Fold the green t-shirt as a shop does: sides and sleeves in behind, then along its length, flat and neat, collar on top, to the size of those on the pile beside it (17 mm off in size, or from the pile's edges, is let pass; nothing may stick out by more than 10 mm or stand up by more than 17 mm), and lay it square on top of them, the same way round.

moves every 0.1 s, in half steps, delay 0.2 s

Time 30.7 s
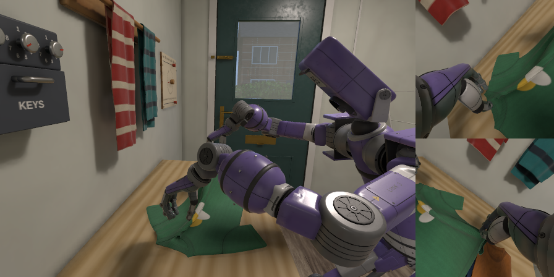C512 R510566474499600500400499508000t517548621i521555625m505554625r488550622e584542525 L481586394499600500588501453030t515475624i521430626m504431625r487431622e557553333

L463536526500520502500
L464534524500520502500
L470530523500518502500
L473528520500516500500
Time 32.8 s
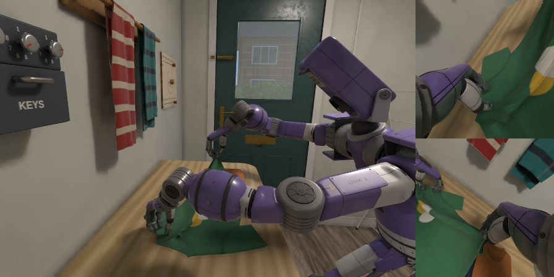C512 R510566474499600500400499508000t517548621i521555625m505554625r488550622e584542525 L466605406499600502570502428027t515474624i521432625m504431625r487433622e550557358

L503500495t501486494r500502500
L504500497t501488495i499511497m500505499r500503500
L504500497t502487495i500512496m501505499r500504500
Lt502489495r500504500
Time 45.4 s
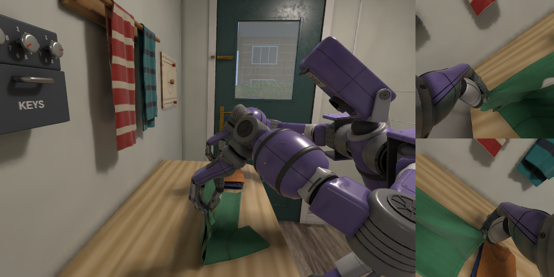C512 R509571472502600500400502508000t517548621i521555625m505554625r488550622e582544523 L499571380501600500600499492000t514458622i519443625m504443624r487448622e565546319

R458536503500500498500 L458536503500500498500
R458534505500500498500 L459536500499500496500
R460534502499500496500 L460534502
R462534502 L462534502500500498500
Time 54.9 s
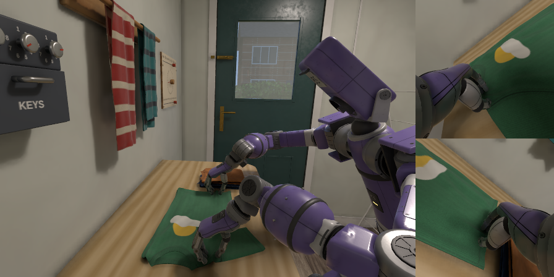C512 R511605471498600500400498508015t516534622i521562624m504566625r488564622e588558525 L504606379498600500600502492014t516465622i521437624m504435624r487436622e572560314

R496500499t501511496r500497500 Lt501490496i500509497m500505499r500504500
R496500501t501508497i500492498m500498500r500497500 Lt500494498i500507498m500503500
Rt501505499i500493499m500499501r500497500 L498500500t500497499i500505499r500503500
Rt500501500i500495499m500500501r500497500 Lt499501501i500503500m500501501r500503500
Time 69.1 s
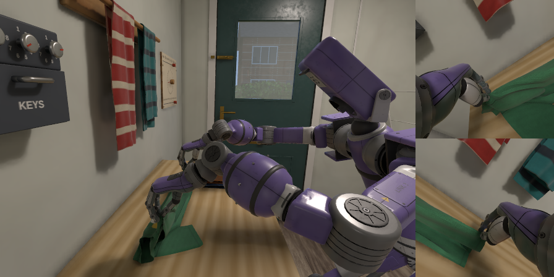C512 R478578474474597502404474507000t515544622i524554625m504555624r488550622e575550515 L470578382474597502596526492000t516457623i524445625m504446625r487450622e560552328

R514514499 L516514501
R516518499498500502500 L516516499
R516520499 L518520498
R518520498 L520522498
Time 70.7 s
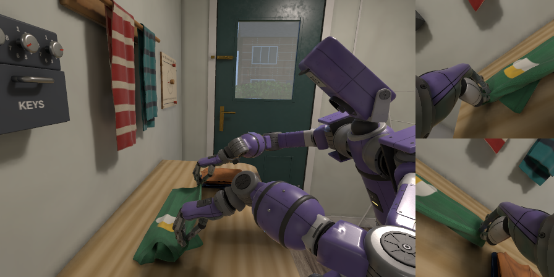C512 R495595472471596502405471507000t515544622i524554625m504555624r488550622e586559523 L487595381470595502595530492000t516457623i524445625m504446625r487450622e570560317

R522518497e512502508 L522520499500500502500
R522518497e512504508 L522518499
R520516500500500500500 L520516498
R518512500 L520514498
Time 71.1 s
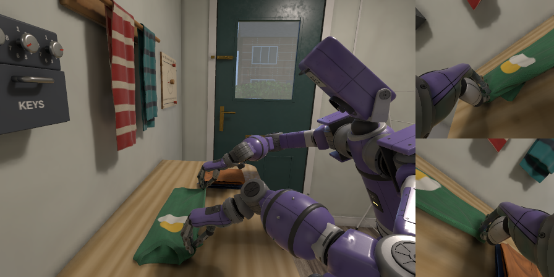C512 R500599472470595502405470507000t515544622i524554625m504555624r488550622e589560525 L493599380469595503595531492000t516457623i524445625m504446625r487450622e573562314

R518512500 L520510498
R518510498 L518508498
R516508499 L516508497
R514506499 L514506497
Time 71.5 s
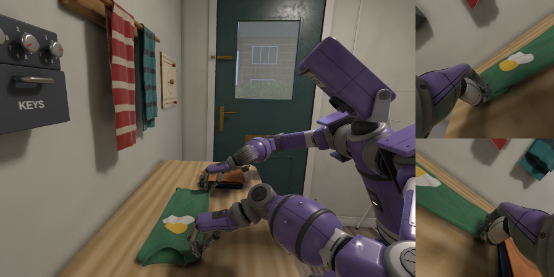C512 R504602472470595502405469507000t515544622i524554625m504555624r488550622e591562526 L497602380469595503595531492000t516457623i524445625m504446625r487450622e576563312

R512506500500500500500 L512506498
R510504500 L510504500
R508502500 L508502500
R506500499
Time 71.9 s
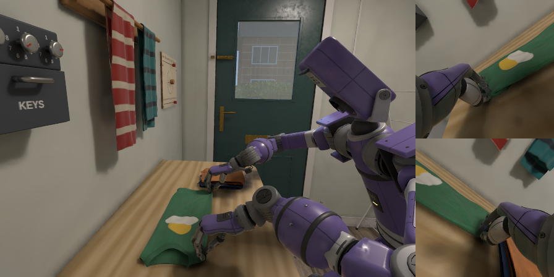C512 R507603472469595502405469507000t515544622i524554625m504555624r488550622e593562527 L500603379469595503595531492000t516457623i524445625m504446625r487450622e577564311

L502502500
L502502500
R500502500
hold
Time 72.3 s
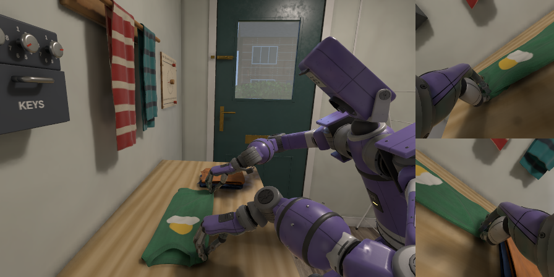C512 R508603471469595502405469507000t515544622i524554625m504555624r488550622e594563528 L500603379469595503595531492000t516457623i524445625m504446625r487450622e578564311

hold
R502500502 L502500500
R504500501 L504500499e500492498
R506500501 L506500499
R508500500 L508500498
R508502500 L508502498
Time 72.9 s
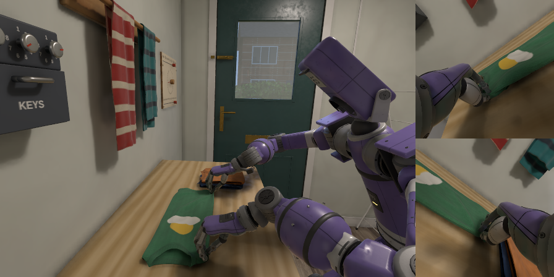C512 R508603472469595502405469507000t515544622i524554625m504555624r488550622e594562528 L501603379469595503595531492000t516457623i524445625m504446625r487450622e578563311

R506502499 L506502499
R504502499
Rt503523489
Rt502516493i496489495m500495498r500502500 L502500500t501483493i496512495m500505498r500498500
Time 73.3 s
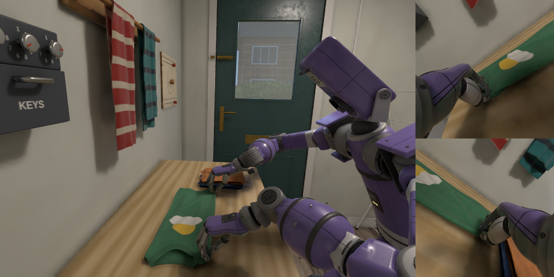C512 R510603472469595502405469508000t515544622i524554625m504555624r488550622e595562528 L502603379469595503595531492000t516457623i524445625m504446625r487450622e579563310

R502500500t501503499i497497498m500500499r500506500 Lt500496498i497505498m500500499r500494500
R504498499t500490502i499506500m500506501r500507500 L504498499t499509501i498495499m500494500r501493500
R506498501t501491502i498503500m500503501r500506500 L506498499t500507502i498498500m500497500r500494500
R506498501t501486502i498509501m500508501r500508500 L508498498t500513502i499492501m500492501r500492500
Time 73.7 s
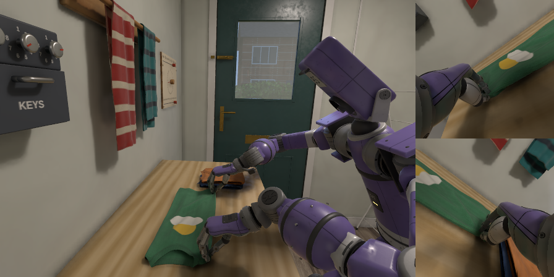C512 R510603471469595502405469507000t514544623i523555625m504555625r488552622e595563528 L503604379469595503595531492000t515457623i522444626m504445625r487448622e579563310

R508498498t500495500i499503500m500502500r500505500 L506496501t500506501i499496501m500496501r500494500
R508496498t500493500i500506500m500506500r500508500 L506496501t500507500i500493500m500493500r500492500
R506494501t500499500i500501500m500501500r500503500 L506496499t500500499i500499500m500499500r500498500
R506492501t500494500i500506500m500506500r500506500 L506494499t500505500i500495500m500495500r500494500
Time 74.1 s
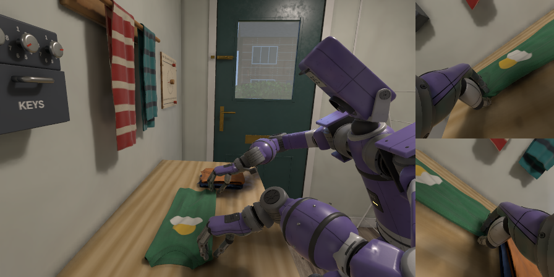C512 R511603471469595502405469507016t515531625i521562626m504562625r488561622e596562529 L504603379469595503595531492016t515469625i521438626m504438626r487439622e580563309

R504490499t500498500i500502500m500502500r500502500 L506488499t500502500i500499500m500499500r500498500
R504478499499500496500t500494500i500506500m500506500r500506500 L504478499499500496500t500507500i500494500m500494500r500494500
R502468500498500492500t500498500i500502500m500502500r500502500 L502468500498500492500t500502500i500498500m500499500r500499500
R502460500500500490500t500494500i500506500m500506500r500506500 L500460502500500490500t500506500i500494500m500494500r500494500
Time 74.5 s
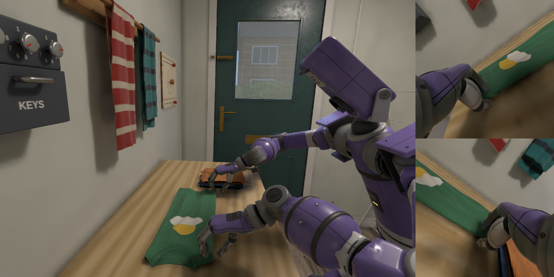C512 R513602471469595503405469507025t515527624i521566625m504567625r488567622e597562529 L505602379469595503595531492024t515472624i521434626m504434625r487433622e580562308

R500458500500500490500t500498500i500502500m500502500r500502500e483472497 L500458502500500488500t500501500i500498500m500498500r500498500
R498458498500500488500t500494500i500506500m500506500r500506500 L498458500500500488500t500506500i500494500m500493500r500494500
R496458501500500488500t500498500i500502500m500502500r500502500 L498458498500500488500t500502500i500499500m500499500r500499500
R496458501500500488500t500494500i500506500m500506500r500506500 L496460499500500488500t500507500i500494500m500494500r500494500
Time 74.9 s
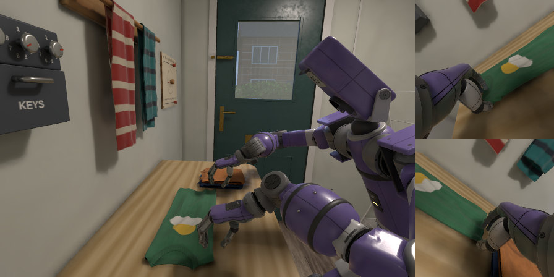C512 R513594471475597502403475508035t515522624i521572625m504572626r488572622e594558530 L506594379476597502597525492034t515477624i521429626m504429626r487428622e578558309

R496462501500500488500t500498500i500502500m500501500r500501500 L496462501498500488500t500502500i500499500m500499500r500499500
R496464499498500490500t500494500i500505500m500505500r500505500 L496464501498500490500t500506500i500494500m500494500r500494500e482474510
R496470499498500490500 L496468501498500492500
R496476501500500492500i500503500 L496474501500500492500
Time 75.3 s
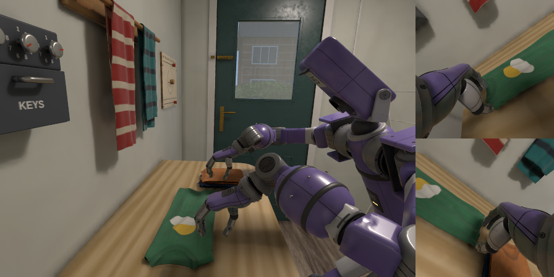C512 R513585471484599502402484508044t515518624i521577625m504577626r488577622e591553528 L506586379484599501598516492044t515482624i521424626m504424626r487424622e575554311

R496478501501500494500 L496478501500500492500
R498484500499500496500 L496486501
R498490500500500498500 L498490500500500498500
L500496500
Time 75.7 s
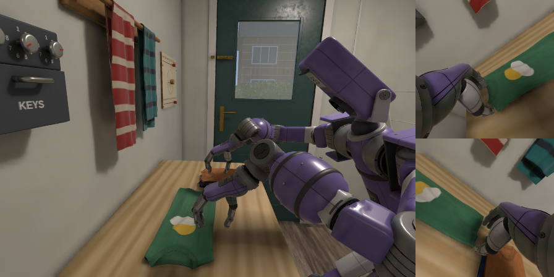C512 R512580471490599501401490508052t515514624i521580625m504580626r488580622e588550527 L505580379490600501599510492051t515486624i521420626m504420626r487420622e572551312

hold
R500500500
hold
hold
B500498503
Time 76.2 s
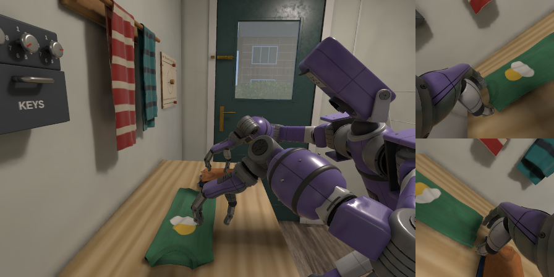C512 R512579471491600501401491508052t515513624i521580625m504580626r488580622e588550527 L505579379491600501599509492051t515486624i521420626m504420626r487420622e571550312

B501493508
B502488514
B503483520
B503479525
B504475530
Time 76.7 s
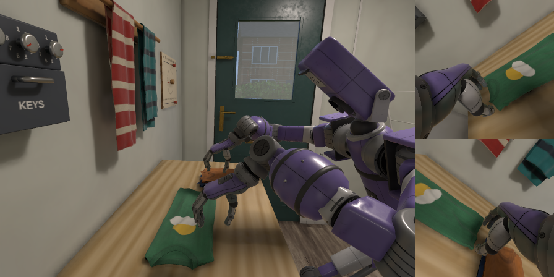C512 R511578471491600501401491506052t515513624i521580625m504580626r488580622e585550528 L506579378491600501599509494051t515486624i521420626m504420626r487420622e573550313

B504472535
B505469539
B506466542
B507463544
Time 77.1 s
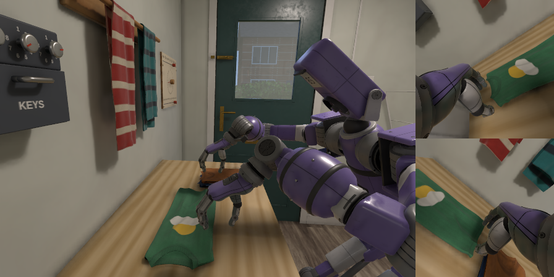C512 R506579469491600500400491497052t515513624i521580625m504580626r488580622e575550532 L508579376491600500600509502051t515486624i521420626m504420626r487420622e581550317

B506462545
B506462546
B507462547
B507462547
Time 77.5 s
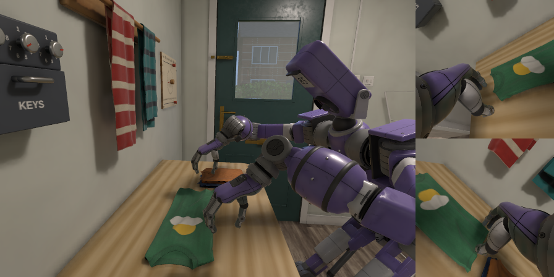C512 R498579466491600499402491485052t515513624i521580625m504580626r488580622e559550537 L513579374491600499598509515051t515486624i521420626m504420626r487420622e593550325

B506464544
B506466541
B506468539
B505472535
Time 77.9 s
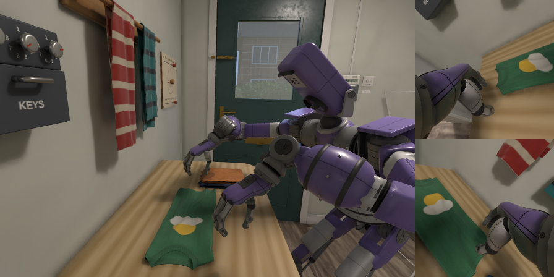C512 R491579461491600498405491472052t515513624i521580625m504580626r488580622e541550539 L517579372491600498596509528051t515486624i521420626m504420626r487420622e604550334

B504475532
B503479526
B502482521
B502487516
